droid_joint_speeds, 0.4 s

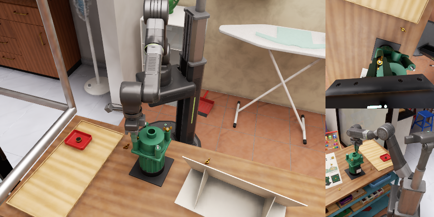R joints -65 44 62 0 74 90, 373 514 239, 0 0 -100, -42 -91 0, 14. Torso joints 483. Base. Camera 552 1203 1037, -29 -68 -67, -92 38 2

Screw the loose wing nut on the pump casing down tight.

[0.00, 0.00, -0.01, 0.00, 0.01, 0.02, 0.77, 0.000, 0.000, 0.000, 0.000]
